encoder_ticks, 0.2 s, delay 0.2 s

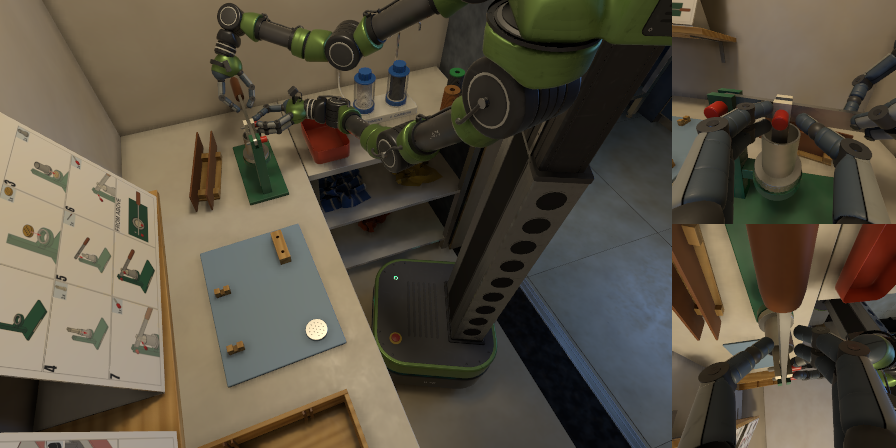R joints 15 47 53 43 -90 152, 690 -260 224, -34 41 -85, -86 -49 11, 21, tips 0 -20 145, 12 19 146, -12 18 147. L joints -56 33 43 -102 -49 -162, 624 -190 219, 86 52 -1, 52 -86 -1, 25, tips 0 22 145, 12 -20 146, -12 -21 147. Torso joints 692. Base. Camera 293 754 993, 7 -60 -80, -100 -9 -2
2216,2578,2650,2541,1029,3780,21,0,-20,145,12,19,146,-12,18,147,1411,2424,2541,889,1496,204,25,0,22,145,12,-20,146,-12,-21,147,692,0,0,2048

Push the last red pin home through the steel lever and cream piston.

2216,2581,2706,2542,986,3820,22,0,-20,145,12,18,146,-12,19,146,1373,2405,2572,914,1462,178,26,0,22,145,12,-21,146,-12,-21,147,692,0,0,2048
